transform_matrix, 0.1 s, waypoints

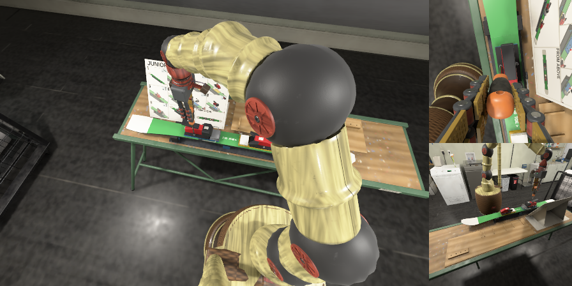R 478 366 247, -1 -2 -100, 98 -17 -1, 31. Base. Camera 39 205 867, 46 6 -89, 14 -99 0
matrix: 0.173 0.985 -0.010 0.478 0.985 -0.173 -0.018 0.366 -0.020 -0.007 -1.000 0.247; gripper: 0.031
base: 0.000 0.000 0.000

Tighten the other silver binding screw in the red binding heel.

matrix: 0.903 0.428 -0.019 0.478 0.428 -0.904 -0.004 0.365 -0.018 -0.004 -1.000 0.245; gripper: 0.022
